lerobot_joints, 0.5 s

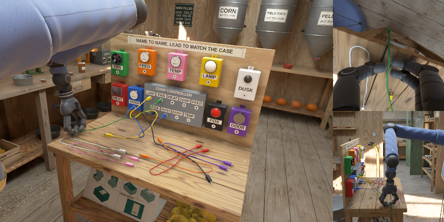R joints 102 -7 -117 102 -72 4 172, 596 176 13, 9 -18 -98, 90 43 0, 9, tips 0 -17 159, 15 15 160, -15 14 161. Torso joints 721. Base. Camera -6 -683 542, 80 48 -37, 54 -84 8
{"j1.pos": 101.6, "j2.pos": -7.2, "j3.pos": -116.6, "j4.pos": 102.5, "j5.pos": -71.8, "j6.pos": 3.7, "j7.pos": 172.1, "grip.pos": 6, "thumb_x.pos": 0.0, "thumb_y.pos": -16.5, "thumb_z.pos": 159.0, "index_x.pos": 15.2, "index_y.pos": 14.6, "index_z.pos": 160.5, "middle_x.pos": -15.2, "middle_y.pos": 14.4, "middle_z.pos": 160.5, "t1.pos": 721.4, "forward.pos": 0.0, "left.pos": 0.0, "turn_left.pos": 0.0}

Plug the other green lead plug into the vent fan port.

{"j1.pos": 101.6, "j2.pos": -7.2, "j3.pos": -116.6, "j4.pos": 102.5, "j5.pos": -71.8, "j6.pos": 3.7, "j7.pos": 172.1, "grip.pos": 0, "thumb_x.pos": 0.0, "thumb_y.pos": -9.8, "thumb_z.pos": 158.2, "index_x.pos": 15.2, "index_y.pos": 3.9, "index_z.pos": 159.6, "middle_x.pos": -15.2, "middle_y.pos": 3.3, "middle_z.pos": 159.5, "t1.pos": 721.4, "forward.pos": 0.1, "left.pos": -0.1, "turn_left.pos": 0.0}
